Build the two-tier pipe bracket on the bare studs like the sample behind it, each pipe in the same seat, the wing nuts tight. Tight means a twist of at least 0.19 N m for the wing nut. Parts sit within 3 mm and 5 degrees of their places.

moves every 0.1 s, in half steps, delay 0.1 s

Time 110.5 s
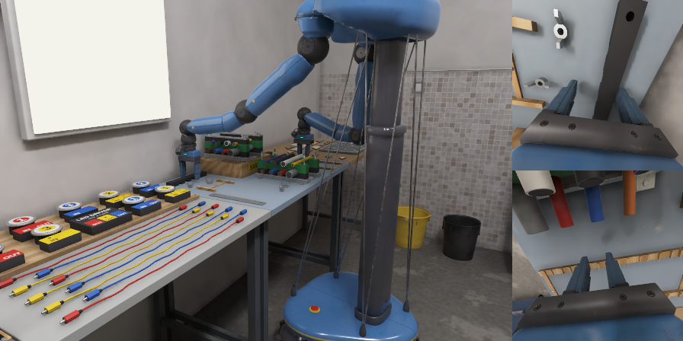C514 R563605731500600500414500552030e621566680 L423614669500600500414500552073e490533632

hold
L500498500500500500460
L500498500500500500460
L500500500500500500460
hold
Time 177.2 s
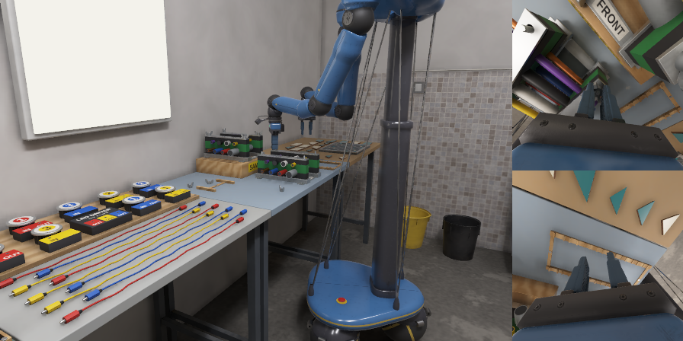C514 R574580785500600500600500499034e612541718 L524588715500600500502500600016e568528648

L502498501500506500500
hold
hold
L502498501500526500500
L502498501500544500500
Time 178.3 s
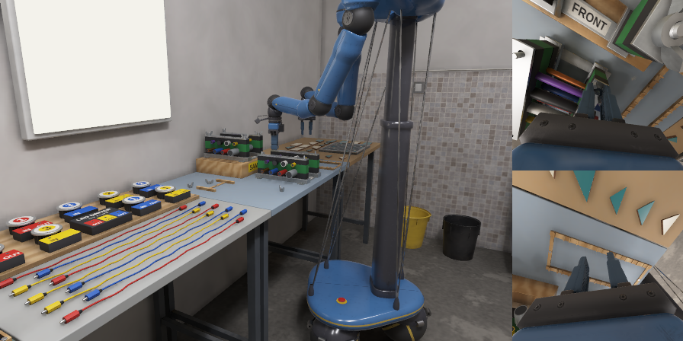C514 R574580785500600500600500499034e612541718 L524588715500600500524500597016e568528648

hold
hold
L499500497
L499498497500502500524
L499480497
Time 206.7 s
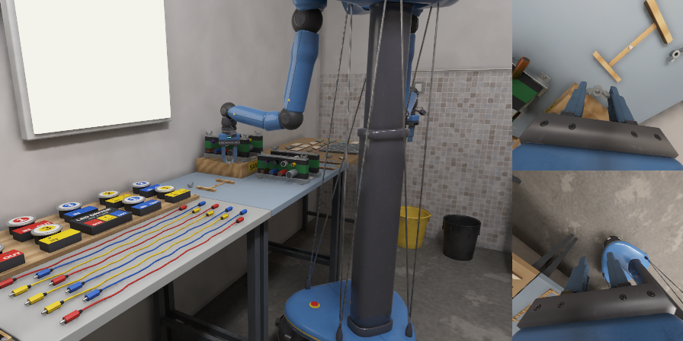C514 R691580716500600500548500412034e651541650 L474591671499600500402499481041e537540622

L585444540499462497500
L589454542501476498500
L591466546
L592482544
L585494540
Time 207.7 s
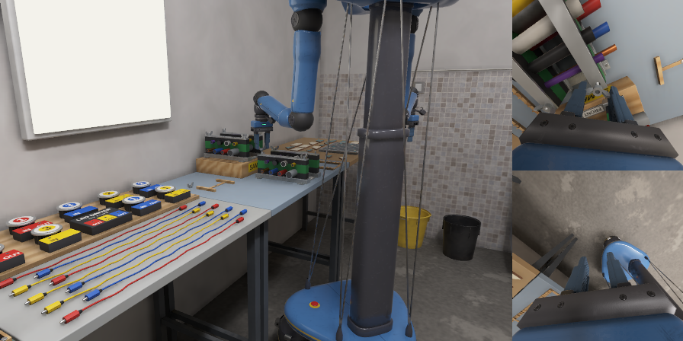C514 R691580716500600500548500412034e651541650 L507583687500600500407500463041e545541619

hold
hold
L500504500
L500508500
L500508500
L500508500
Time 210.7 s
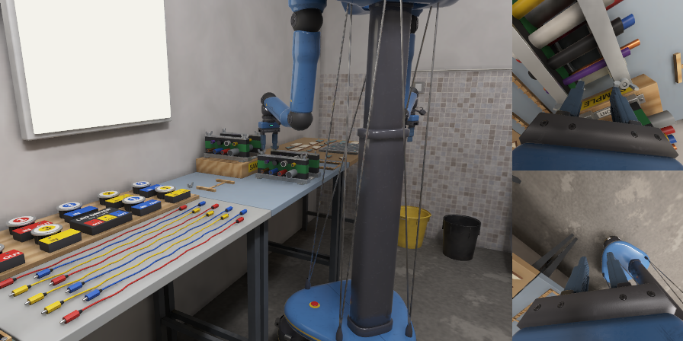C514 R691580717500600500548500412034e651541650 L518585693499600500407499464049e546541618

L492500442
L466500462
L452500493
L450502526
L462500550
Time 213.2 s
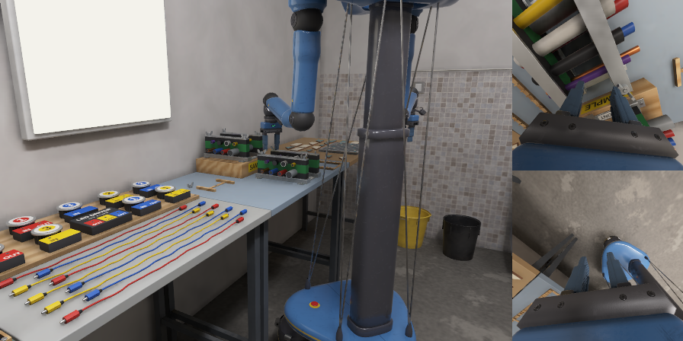C514 R691580717500600500548500412034e651541650 L519585690500600500407500464049e547541614

L466500462
L454500494
L450502526
L461500552
L482500565
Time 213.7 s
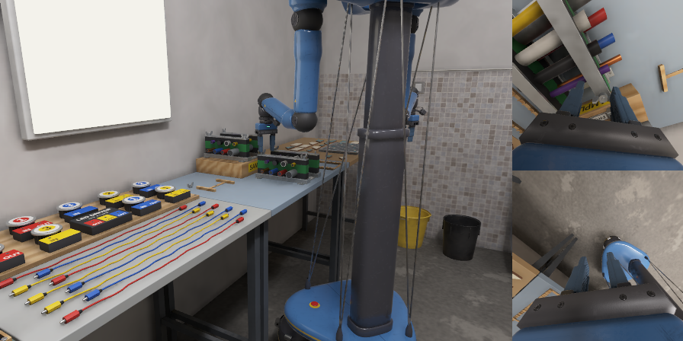C514 R691580716500600500548500412034e651541650 L510585687500600500407500464049e545541619

L508500558
L534498538
L546498506
L551498472
L539500448
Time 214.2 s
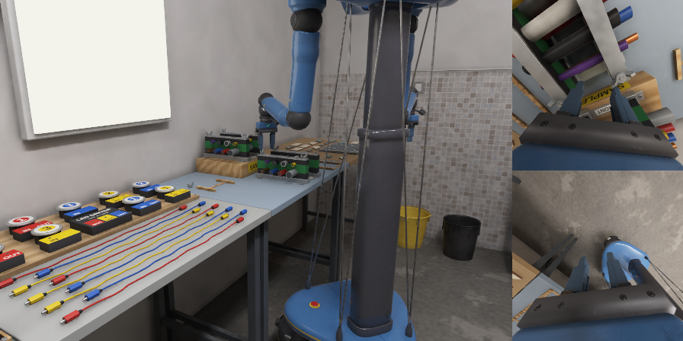C514 R691580717500600500548500412034e651541650 L516585696500600500407500464049e545541621

L518500435
L492500442
L466500462
L454500498
L452502540
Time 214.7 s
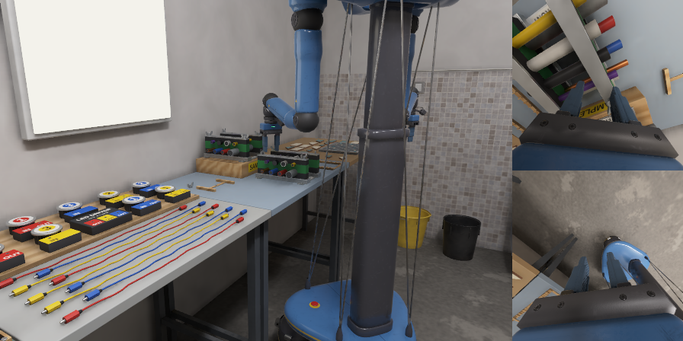C514 R691580716500600500548500412034e651541650 L515585683500600500407500464049e548541613

L458504546500500500481
L473508513
L487512486499500502477
L496510487
L500506496
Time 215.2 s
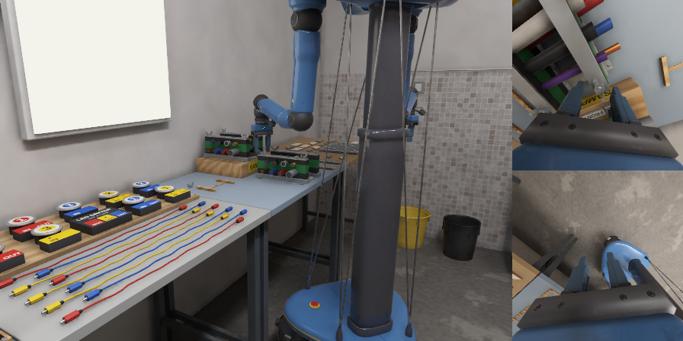C514 R691580717500600500548500412034e651541650 L507588688500600499407500464041e545541618

hold
hold
L499502502500500500474
hold
hold
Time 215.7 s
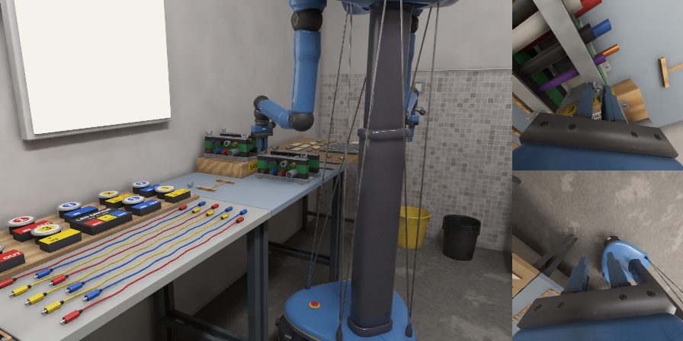C514 R691580717500600500548500412034e651541650 L507588687500600500407500464016e545541618

hold
hold
hold
L500500500500546500500
L500500500500592500500
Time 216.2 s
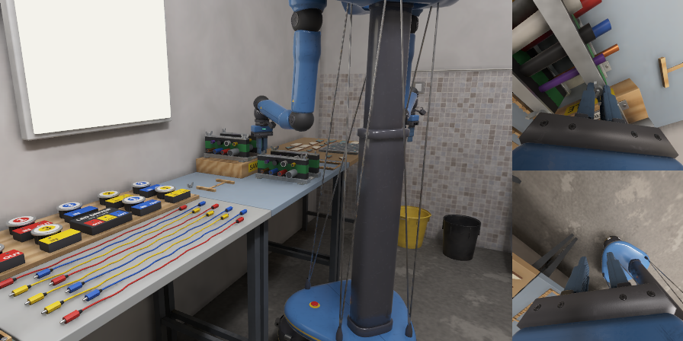C514 R691580716500600500548500412034e651541650 L507588687500600500403499477016e545541618

L500500500500606500500
L500500500500608500500
L500500500500610500500
L500500500500610500500
L500500500500608500500
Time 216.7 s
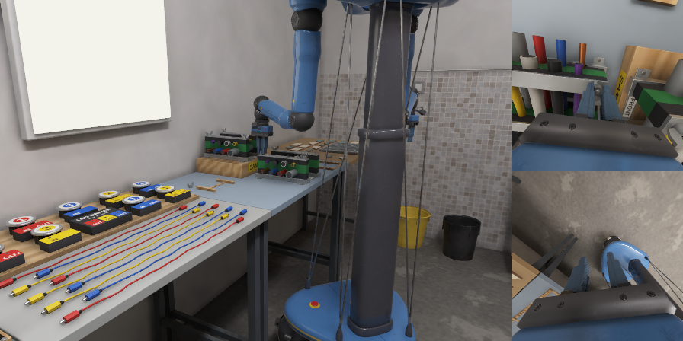C514 R691580716500600500548500412034e651541650 L507588687500600500430500572016e545541618

L500500500500608500500
L500500500500608500500
L500500500500608500500
L499500502500610500500
L499500502500604500500
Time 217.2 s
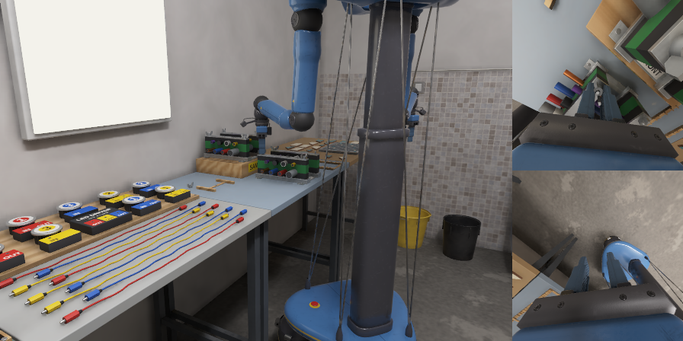C514 R691580716500600500548500412034e651541650 L507588687500600500526500597016e545541618

L499500502500570500500
L499500502500534500500
L499500502500516500500
hold
hold
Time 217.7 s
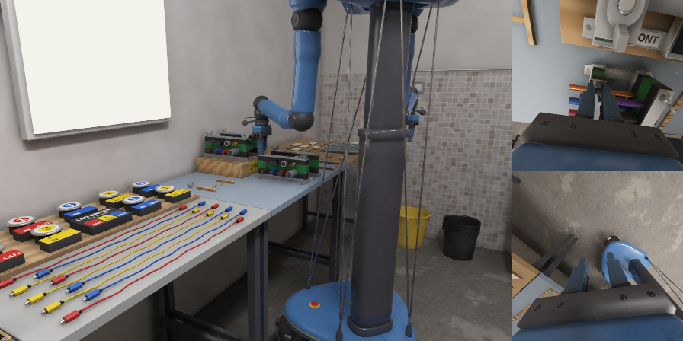C514 R691580716500600500548500412034e651541650 L507588687500600500555500583016e545541618

L499500502502504501514
hold
hold
hold
L501496498
L501484498
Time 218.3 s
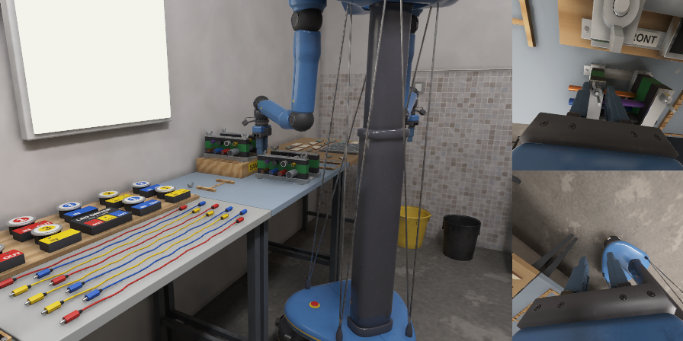C514 R691580717500600500548500412034e651541650 L507588688500600500556500583030e545541618

L501470498
L499450497500498500500
L496440491500496500500
L483462473500486500500
L475492457500478500500
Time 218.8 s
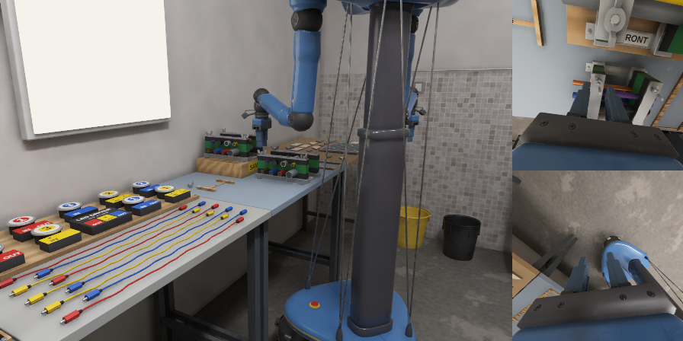C514 R691580716500600500548500412034e651541650 L506577686499600501554499584030e545541618

L482514466500484500500
L492522485
L497516496
L500506500
hold
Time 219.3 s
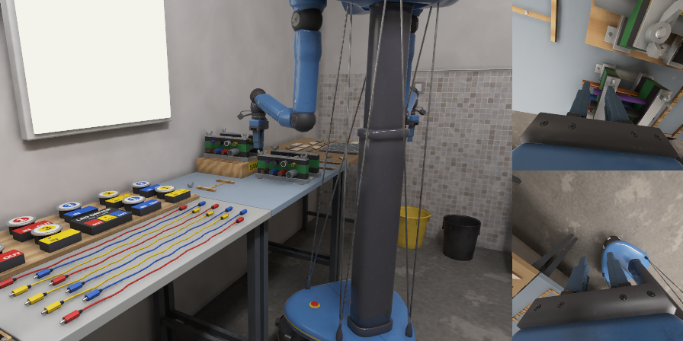C514 R691580716500600500548500412034e651541650 L503580680500600501546499589030e546541615

hold
B499500499
B494500489
B484501472
B475502456
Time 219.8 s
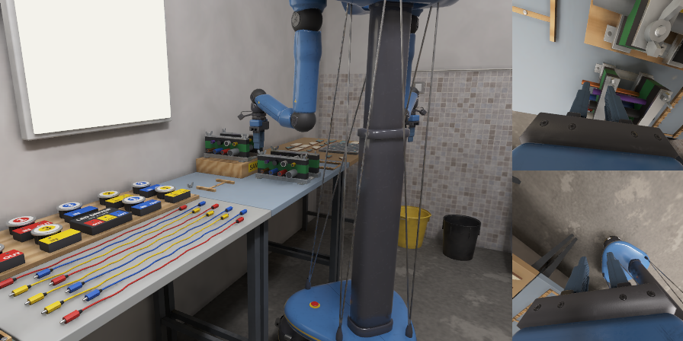C514 R694580713500600500546500411034e653541645 L505581681500600501548500588030e547541615

B471502450
B473502454
B481501467
B492501485
hold
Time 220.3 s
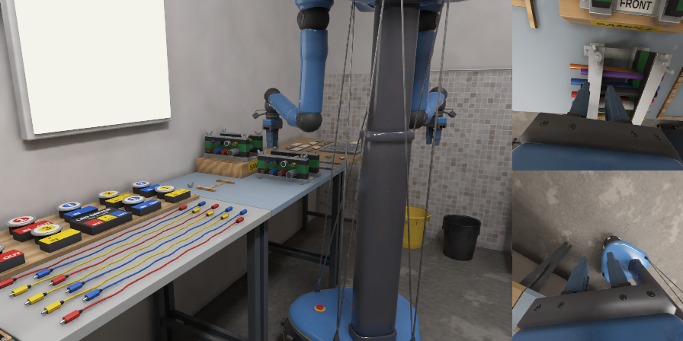C514 R712580683499600501532501405034e660541627 L521579681499600502561499579030e551541611

hold
hold
hold
hold
hold
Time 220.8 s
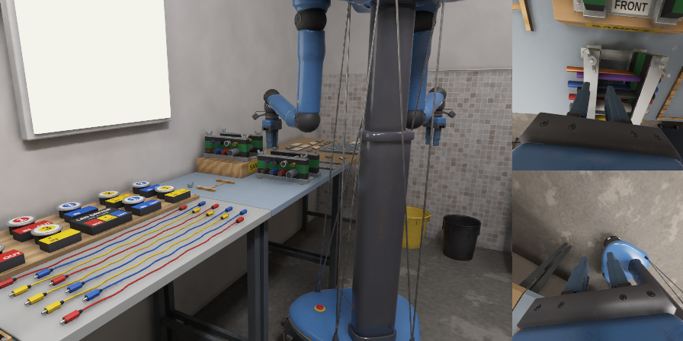C514 R711580686500600500532500405034e660541628 L519580684500600501561500579030e551541612

hold
hold
hold
L479498493
L457494480500498500500
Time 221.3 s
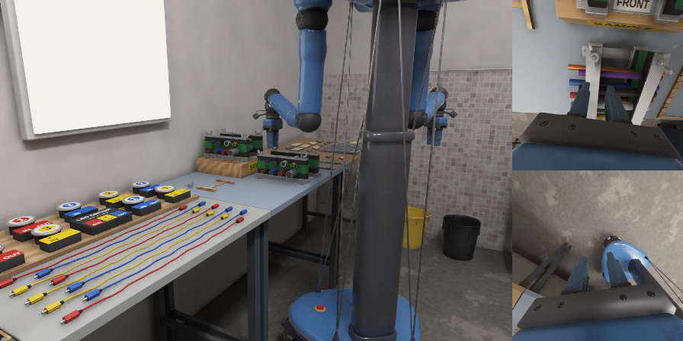C514 R711580686500600500532500405034e660541627 L519580683500600501561500579030e551541611

L431494468500492500500
L412496461500488500500
L401506460500484500500
L401518460498478499500
L403528461497470501500
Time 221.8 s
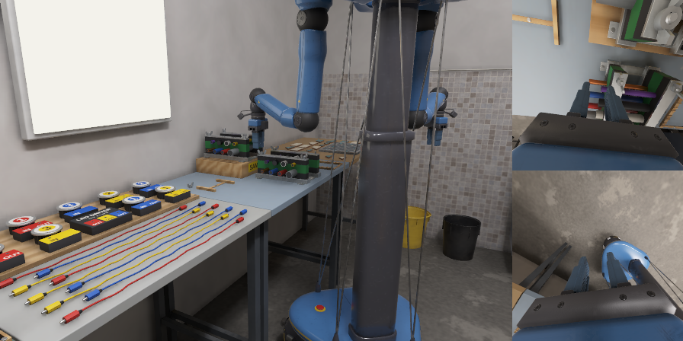C514 R711580685500600500532500405034e660541627 L497580673500600501552499585030e547541615

L405534462499466502500
L405538462499460502500
L406538460499454502500
L406538460499448502500
L405540462500442500500
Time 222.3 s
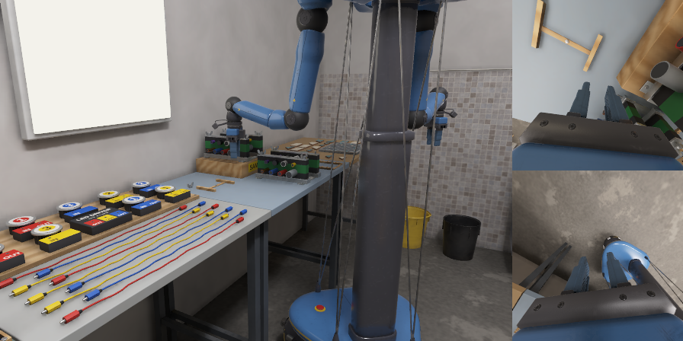C514 R711580685500600500532500405034e660541627 L471590663500600500517500598030e536539619

L405540462500436500500
L405538462499432502500
L405538462499426502500
L405538462499420502500
L409538462499416502500
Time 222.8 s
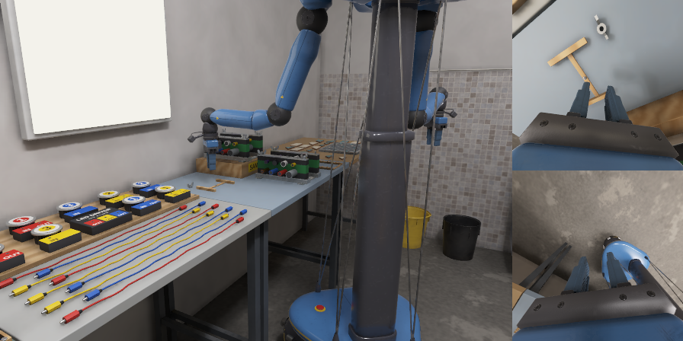C514 R711580686500600500532500405034e660541627 L445601652501600501455500589030e516533623

L415536464499418502500
L432526474500434500500
L455516483500454500500
L479508493499476502500
hold
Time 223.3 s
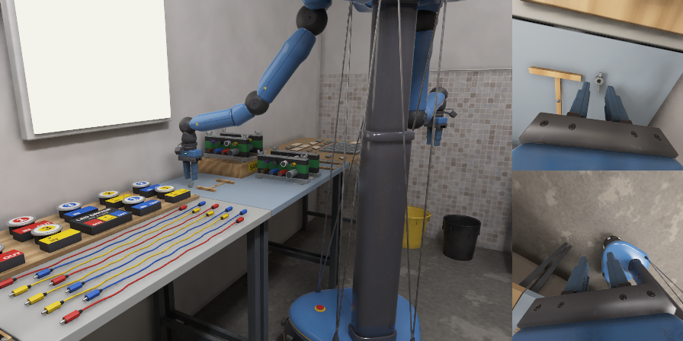C514 R711580685500600500532500405034e660541627 L427609644501600500412500548030e499523624

hold
hold
L502516496
L501532494500502500500
L500536496
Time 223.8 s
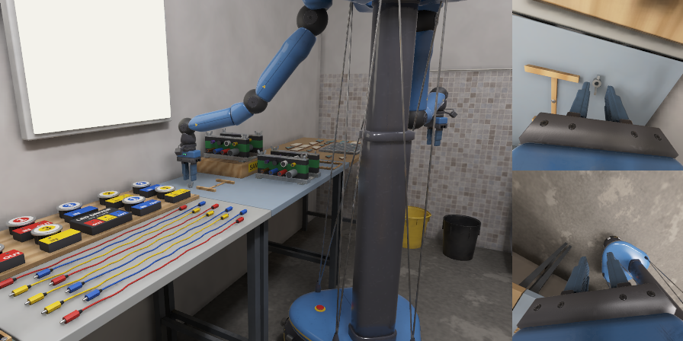C514 R711580685500600500532500405034e660541627 L427611644500600500412500548030e498522624

L500530500
L500516500
hold
hold
L500500500500500500470
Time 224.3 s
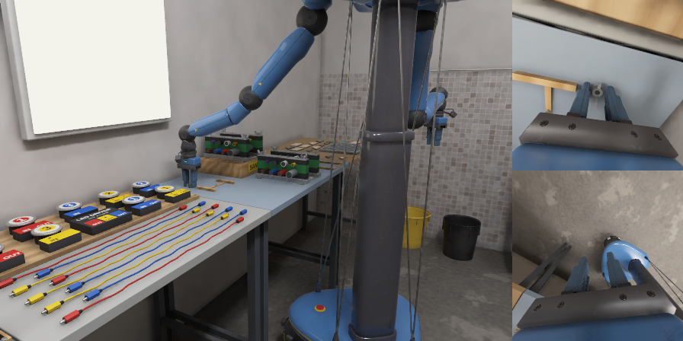C514 R711580686500600500532500405034e660541627 L427616644500600500412500548030e495520625

hold
L500500500
hold
hold
hold
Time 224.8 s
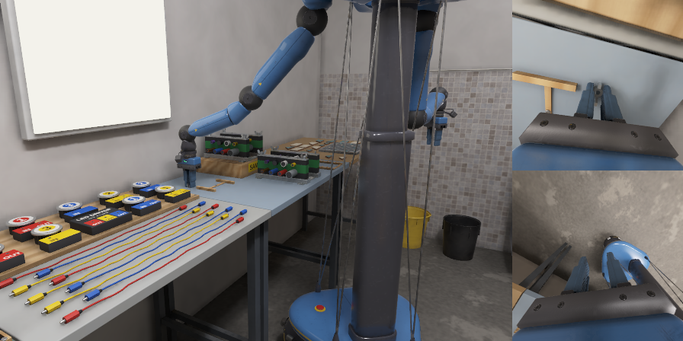C514 R711580686500600500532500405034e660541627 L427616644500600500412500548017e495520625

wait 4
L498500499
hold
hold
hold
L508484502
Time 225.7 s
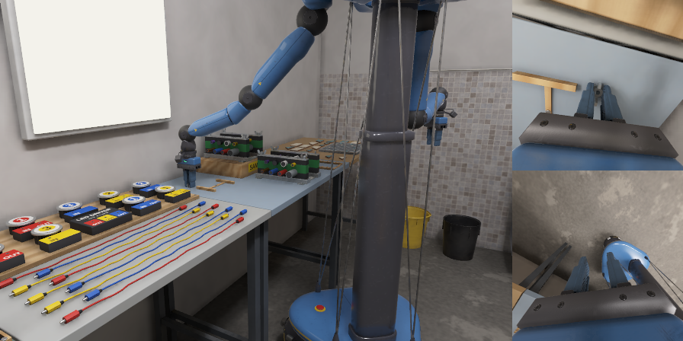C514 R711580685500600500532500405034e660541627 L427616643500600500412500548017e495520625

L521466507
L545458512
L569458518
L586462525
L596466528
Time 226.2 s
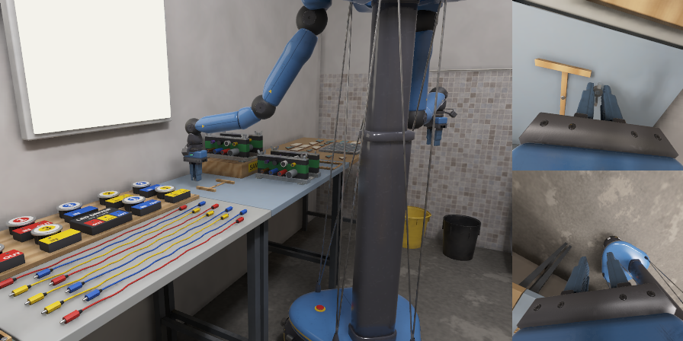C514 R711580685500600500532500405034e660541627 L438607647500600500412500548017e516533622

L598468529
L598470529
L600470530
L600470530
L598470529
